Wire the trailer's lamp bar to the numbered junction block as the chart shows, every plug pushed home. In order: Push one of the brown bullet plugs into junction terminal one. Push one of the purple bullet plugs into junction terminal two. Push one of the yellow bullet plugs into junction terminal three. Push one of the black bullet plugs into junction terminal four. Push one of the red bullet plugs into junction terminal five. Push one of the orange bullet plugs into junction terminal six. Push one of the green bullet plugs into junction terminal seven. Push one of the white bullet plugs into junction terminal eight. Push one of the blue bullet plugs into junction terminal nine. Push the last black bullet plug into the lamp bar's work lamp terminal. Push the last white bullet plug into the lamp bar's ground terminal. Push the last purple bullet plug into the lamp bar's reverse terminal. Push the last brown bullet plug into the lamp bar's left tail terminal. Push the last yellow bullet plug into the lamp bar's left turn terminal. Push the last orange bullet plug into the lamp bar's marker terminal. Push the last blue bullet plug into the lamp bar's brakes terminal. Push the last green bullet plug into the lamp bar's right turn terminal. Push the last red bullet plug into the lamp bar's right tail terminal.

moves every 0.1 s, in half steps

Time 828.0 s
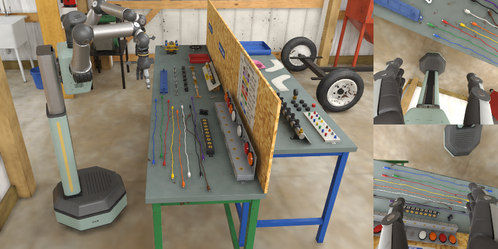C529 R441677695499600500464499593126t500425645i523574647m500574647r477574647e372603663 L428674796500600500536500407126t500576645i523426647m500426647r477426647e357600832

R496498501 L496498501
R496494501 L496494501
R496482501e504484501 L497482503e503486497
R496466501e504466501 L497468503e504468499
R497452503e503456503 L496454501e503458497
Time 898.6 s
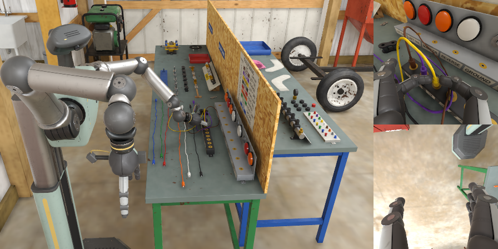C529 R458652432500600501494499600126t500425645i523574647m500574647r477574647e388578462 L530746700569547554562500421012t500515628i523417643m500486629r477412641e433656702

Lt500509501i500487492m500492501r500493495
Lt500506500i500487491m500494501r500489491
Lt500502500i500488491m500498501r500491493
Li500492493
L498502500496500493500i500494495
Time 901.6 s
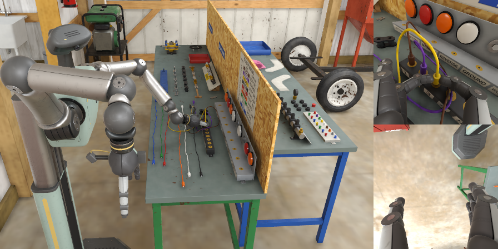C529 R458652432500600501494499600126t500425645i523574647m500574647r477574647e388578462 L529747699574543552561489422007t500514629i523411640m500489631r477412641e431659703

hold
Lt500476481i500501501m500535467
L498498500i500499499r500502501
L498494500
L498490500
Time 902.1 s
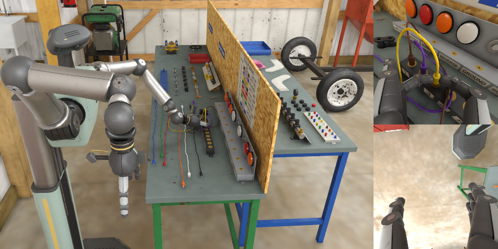C529 R458652432500600501494499600126t500425645i523574647m500574647r477574647e388578462 L529747699574543552561489422007t500514629i523414642m500489631r477416643e431659703

L497486503500500498500t500476481m500536466r500502501
L497482503
L498480500501500504500
L501472498504500507500
L500472498506500509500
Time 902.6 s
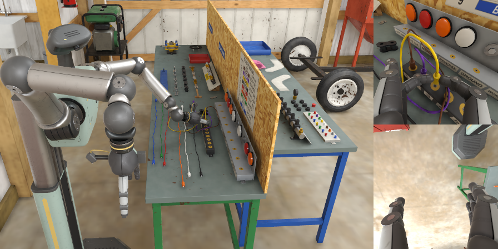C529 R458652432500600501494499600126t500425645i523574647m500574647r477574647e388578462 L529743699573544552561491422007t500514629i523416643m500489632r477418644e429657705

L500470498507500511500
L500470498505500511500
L500472500504500509500
L499484502503500505500r500502501
hold
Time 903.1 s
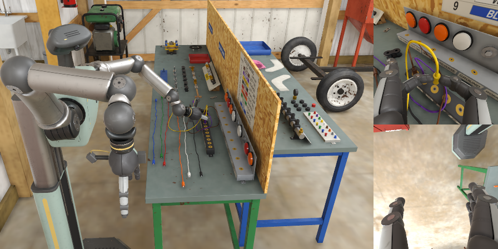C529 R458652432500600501494499600126t500425645i523574647m500574647r477574647e388578462 L530736699570547554562500421007t500514629i523416643m500489632r477418644e428656706

L498498500
hold
L498504499
L498528499505500497500
L498550499509500496500
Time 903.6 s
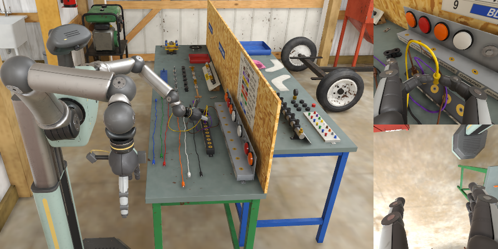C529 R458652432500600501494499600126t500425645i523574647m500574647r477574647e388578462 L530739699570546555562501421007t500514629i523416643m500489632r477419644e429656705

L498546499
L498532499
L498520500
L496514501
L496510501
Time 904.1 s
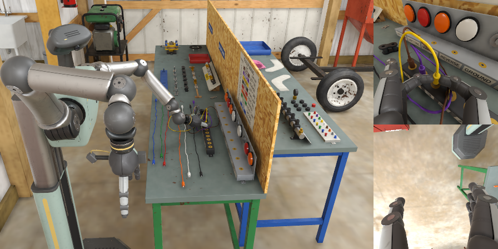C529 R458652432500600501494499600126t500425645i523574647m500574647r477574647e388578462 L530747699570543556562502421007t500514629i523416643m500489632r477419644e433660701

L498512500500500500500
L498514500
hold
L498512500
hold
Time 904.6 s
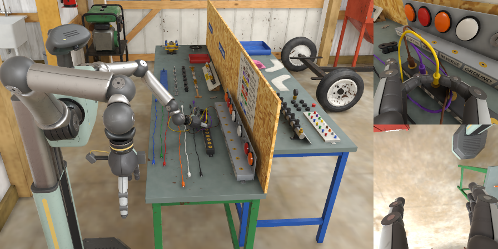C529 R458652432500600501494499600126t500425645i523574647m500574647r477574647e388578462 L530747699570543557562502422007t500514629i523416643m500489632r477419644e434660701

hold
hold
L496512501
L496514499
L496516499
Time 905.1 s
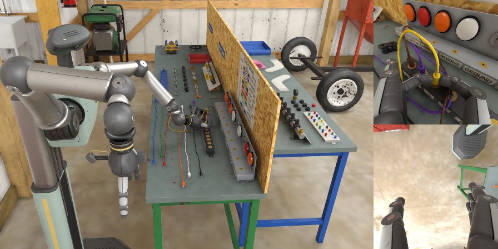C529 R458652432500600501494499600126t500425645i523574647m500574647r477574647e388578462 L530748699571543557562502422007t500514629i523416643m500489632r477419644e434660700

L496518499
hold
L494520499
L494522499
hold
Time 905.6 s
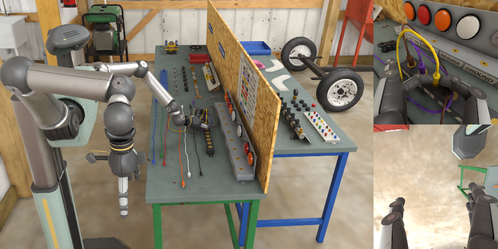C529 R458652432500600501494499600126t500425645i523574647m500574647r477574647e388578462 L530749699571542557562502422007t500514629i523416643m500489632r477419644e434661700

L496516499
hold
hold
hold
hold
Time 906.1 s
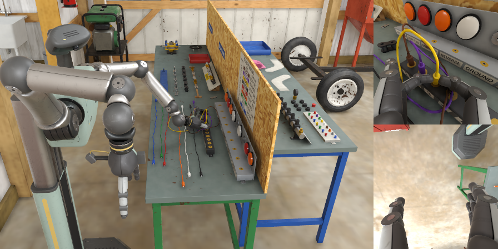C529 R458652432500600501494499600126t500425645i523574647m500574647r477574647e388578462 L530749699571542557562502422007t500514629i523416643m500489632r477419644e434661700

L496518499
L496520499
L496522499
L494524499
L494526499
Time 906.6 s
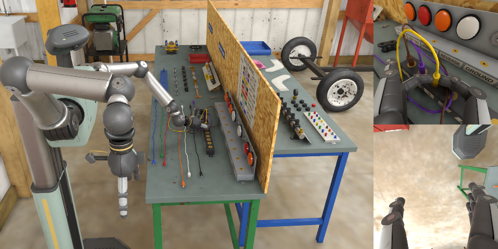C529 R458652431500600501494499600126t500425645i523574647m500574647r477574647e388578462 L530749699571542557562501422007t500514629i523416643m500489632r477419644e435661700

L494528499
hold
L494528499
hold
hold
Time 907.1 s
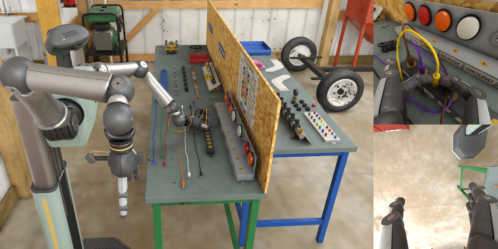C529 R458652431500600501494499600126t500425645i523574647m500574647r477574647e388578462 L530749699571542557562501422007t500514629i523416643m500489632r477419644e435661700

hold
L494522499t500478484i500494496m500534470r500498499
L496514499t500489492i500493495m500520485r500490494
L496508499t500503499i500487491m500499496r500486492
L496502499t500509501m500490499r500482488
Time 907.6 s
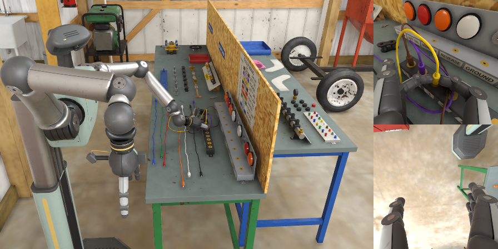C529 R458652432500600501494499600126t500425645i523574647m500574647r477574647e388578462 L530749699570543556562502421009t500515628i523409639m500488630r477409638e434661700

L496500499t500510502m500489500r500486489
Lt500509501m500489501r500492493
Lt500504500i500496496m500496500r500496496
Lt500501499i500496496m500499500r500498498
Lt500499500m500502500
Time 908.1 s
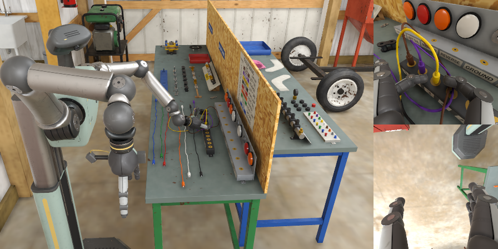C529 R458652432500600501494499600126t500425645i523574647m500574647r477574647e388578462 L530749698570543556562502421027t500523629i523403634m500478630r477398629e434661700

hold
Lm500501500
hold
L490484494
L480460484
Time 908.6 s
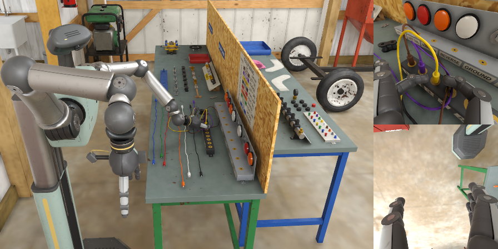C529 R458652432500600501494499600126t500425645i523574647m500574647r477574647e388578462 L529747697570543556562502421025t500522629i523403634m500479630r477398629e433660701

L465438475498500500500
L450430462496500499500
L451422464487500497500i500496496
L471414480474500496500
L486414495467500491500
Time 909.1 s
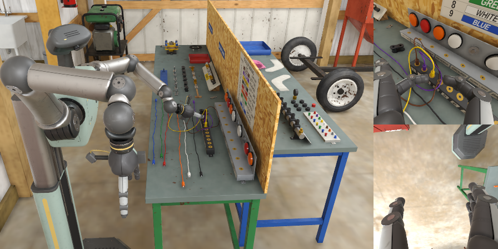C529 R458652432500600501494499600126t500425645i523574647m500574647r477574647e388578462 L519726690572549550561489422025t500522629i523404635m500479630r477398629e420656710

L494422499466500487500
L496432493466504485500
L498440482467506483500
L497448468467508483500
L495462452468512485500
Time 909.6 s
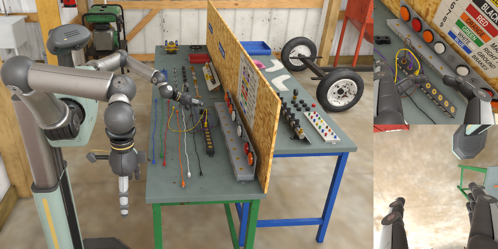C529 R458652432500600501494499600126t500425645i523574647m500574647r477574647e388578462 L519710684581551530554457428025t500522629i523404635m500479630r477398629e406651717

L494476440469516489500
L496488429470520495500
L495494417469522501500
L495498411470522505500
L495498409472520511500
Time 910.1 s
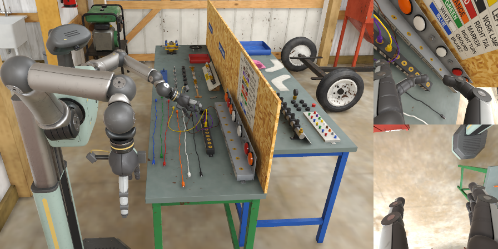C529 R458652432500600501494499600126t500425645i523574647m500574647r477574647e388578462 L518708662584555499541436435025t500522629i523404635m500479630r477398629e403651718

L494498407471520515500
L496496406473520517500
L496498406474520521500
L497496408475518524500e557490478
L496496406477516526500
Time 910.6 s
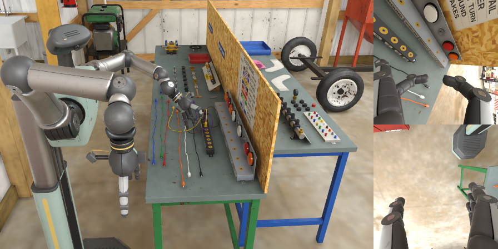C529 R458652432500600501494499600126t500425645i523574647m500574647r477574647e388578462 L518708636570566471544429445025t500522629i523404635m500479630r477398629e415650713

L497498408480514529500
L497498408483514531500
L499496408485510532500
L497496410485506534500
L498498414488504536500e574486439
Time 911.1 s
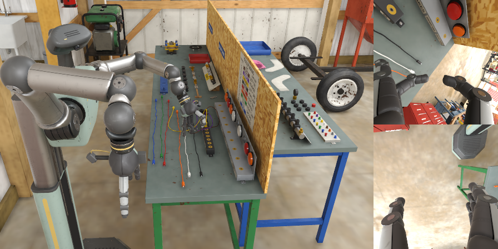C529 R458652432500600501494499600126t500425645i523574647m500574647r477574647e388578462 L517708610544577454560437451025t500522629i523404635m500479630r477398629e435649701

L497500418490502535500e573486434
L499510426492498537500e568490431
L498524439494494536500e560502432
L500536455496490536500
L501538471500486533500
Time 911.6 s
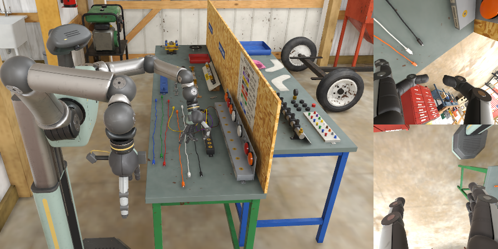C529 R458652432500600501494499600126t500425645i523574647m500574647r477574647e388577462 L517714593519585451581458458025t500522629i523404635m500479630r477398629e451647684

L498544484501482533500
L498540490503480532500
L499538496505480530500
L500540498505478530500
L500544500503478530500
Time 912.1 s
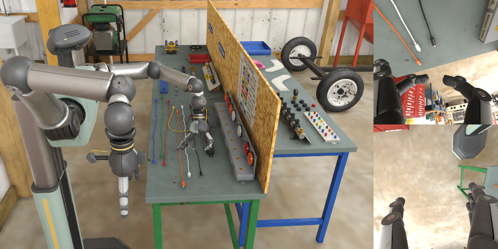C529 R458652432500600501494499600126t500425645i523574647m500574647r477574647e388578462 L516726590501590456596486475025t500522629i523404635m500479630r477398629e458651671

L502544500503478528500
L500550502500476527500
L499560502496476528500
L499564502495482522500
L499558502496490511500
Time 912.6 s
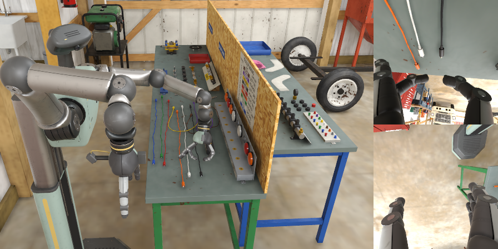C529 R458652432500600501494499600126t500425645i523574647m500574647r477574647e388578462 L517742590489588454599510494025t500522629i523404635m500479630r477398629e462659660

L499542502
L499516502
L496502501
hold
hold
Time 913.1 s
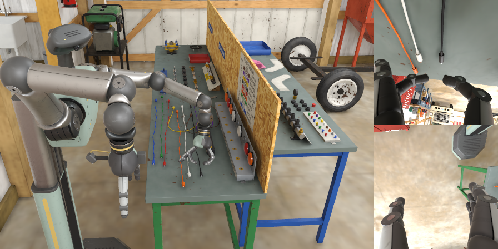C529 R458652432500600501494499600126t500425645i523574647m500574647r477574647e388578462 L517746590489588454599510495025t500522629i523404635m500479630r477398629e462662658

L500520502
L504544501500498500500
L502554500
L502552500
L499542502
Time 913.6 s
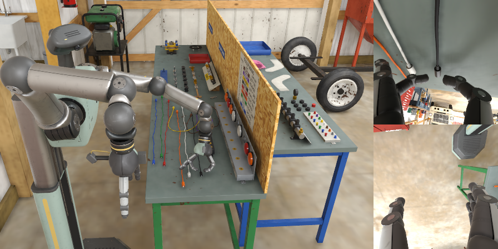C529 R458652432500600501494499600126t500425645i523574647m500574647r477574647e388578462 L518758590489588454599510495025t500522629i523404635m500479630r477398629e462667653

L497528503
L497514503
Li500495496
Li500494495
Li500494494
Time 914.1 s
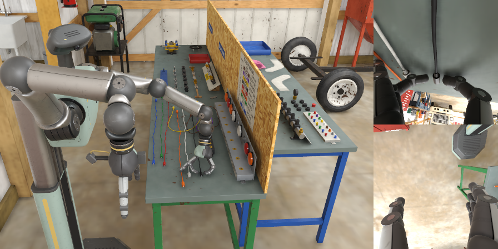C529 R458652432500600501494499600126t500425645i523574647m500574647r477574647e388578462 L518761590488588454599511496025t500522629i523399631m500479630r477398629e462668651

Li500495494
Li500496495
Li500494494
Li500494493
L496500501t500497500i500498498m500503500
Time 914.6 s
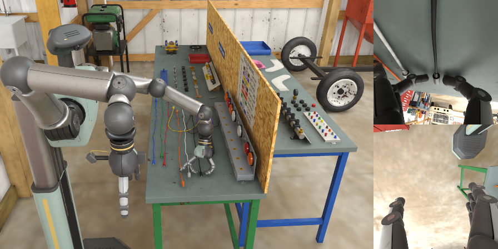C529 R458652432500600501494499600126t500425645i523574647m500574647r477574647e388578462 L518761590489588454599510496025t500522629i523396628m500479630r477398629e462669652

L496500499t500496500i500501500m500505500
L495500497t500496500
L495500495t500497500m500505500
L495500495t500497500i500499499m500505500
Lm500505500
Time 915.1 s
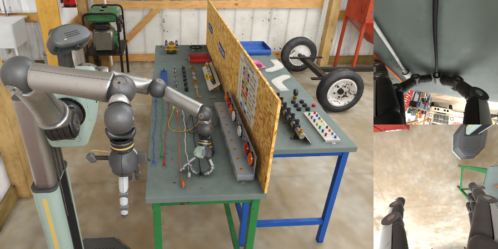C529 R458652432500600501494499600126t500425645i523574647m500574647r477574647e388578462 L517761589489588454599510495013t500517629i523399630m500486630r477398629e462669651

Lt500497500m500505500
Lt500497500m500505500
L496498501t500498499m500505498
L496494501500498498500t500488493i500501501m500519487r500503503
L498490500t500480486i500504504m500530474r500505504
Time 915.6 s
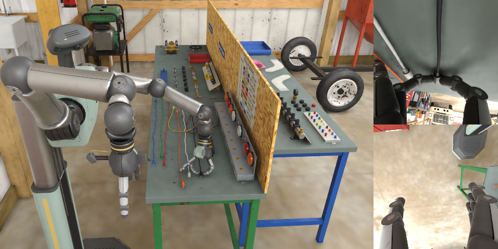C529 R458652432500600501494499600126t500425645i523574647m500574647r477574647e388578462 L517760589489588454599510496008t500516629i523399631m500490630r477399630e462669652

L498482500i500507506m500529476r500506505
L498470500t500483489i500508506m500525481r500506505
L497462503t500486491i500507505m500520486r500506505
L497456503t500488492i500507505m500518488r500507505
L497450503i500507504r500507504
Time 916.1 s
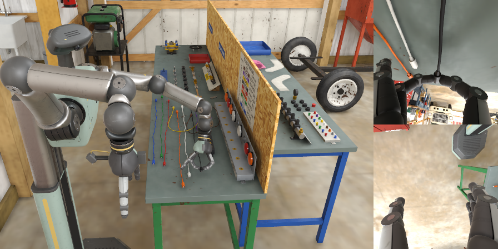C529 R458652432500600501494499600126t500425645i523574647m500574647r477574647e388578462 L517751589490588454599510496008t500515629i523410639m500490631r477408638e462665655

L496456501i500506504r500507504
L497478503r500507504
Li500504502r500507504
L499498502i500501501r500507504
Li500501500r500507503
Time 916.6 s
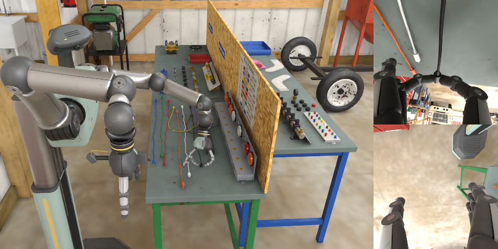C529 R458652432500600501494499600126t500425645i523574647m500574647r477574647e388578462 L517747589490588453599510496008t500515629i523415643m500490631r477419643e462663657

L496484501501504498500
L496458501504508493500i500499499
L496434501505512486500i500502501
L494424501505518478500
L495422503504522474500
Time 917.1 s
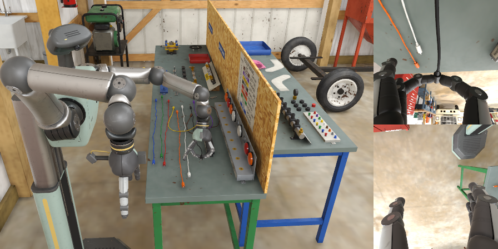C529 R458652432500600501494499600126t500425645i523574647m500574647r477574647e388578462 L517733588496591458599497485008t500515629i523417643m500490631r477423645e461656662

L495434503502524473500
L495442505501524471500
L496448507499522471500
L496446511499522471500
L495450515499520471500
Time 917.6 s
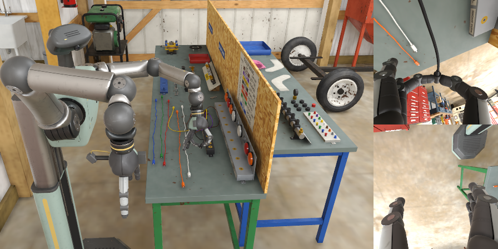C529 R458652432500600501494499600126t500425645i523574647m500574647r477574647e388578462 L517718590512590458589472464008t500515629i523418644m500490631r477423645e458648672

L497454523499518469500
L499458537500516467500
L503464555504512466500e461482561
L505478573509508467500
L504490587513504466500i500501500m500519487
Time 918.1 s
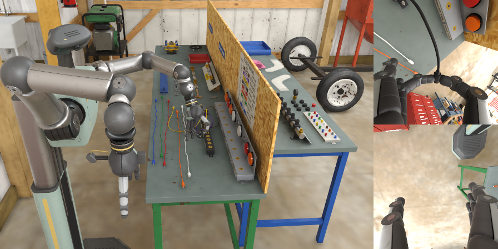C529 R458652432500600501494499600126t500425645i523574647m500574647r477574647e388578462 L519709604534585459572449452008t500515629i523418644m500490631r477423645e448644688

L506496595515500468500t500488493
L507500599517498467500i500501500
L508500597519496469500i500503501
L509500599520494471500t500487492m500520486
L508500595520492473500i500503501
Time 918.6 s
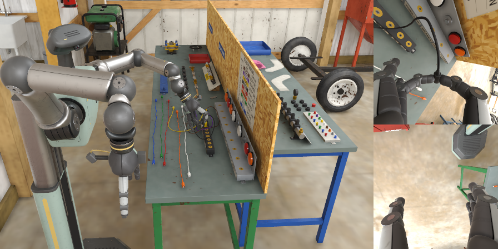C529 R458652432500600501494499600126t500425645i523574647m500574647r477574647e388578462 L522709631559577475557439444008t500515629i523422645m500490631r477423645e432646704

L507502593522490472500t500488492m500519487
L507500593525488474500e455502527
L508500595527488477500t500487492m500520486
L509498592528488479500t500488493m500519488
L509502588528486481500t500486491i500499500m500522484
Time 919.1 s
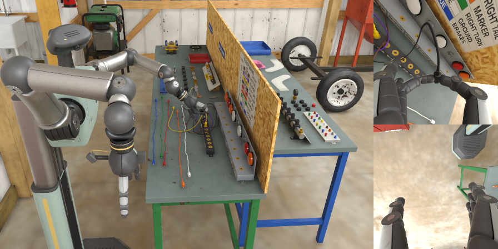C529 R458652432500600501494499600126t500425645i523574647m500574647r477574647e388578462 L526709657576565500550443435007t500515629i523423645m500490631r477423645e419647711

L510500586529484483500t500487492i500500501m500520486
L510500586529484485500
L509500582530484489500i500501500
L508506578531484493500t500486491i500500499m500522484
L508516570533484499500t500488493i500500499m500519487r500501501e519502492
